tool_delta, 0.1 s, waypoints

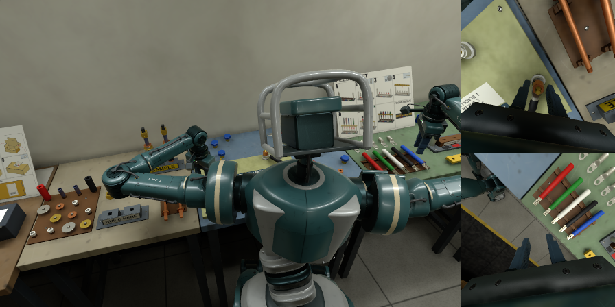R 644 637 798, 0 100 1, 32 -1 95, 33. L -153 766 819, 0 100 0, -84 0 54, 33. Base. Camera 822, -3 62 79, 100 6 0

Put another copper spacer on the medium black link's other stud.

R500500500499499500503 L500500500500500498501 B500500500
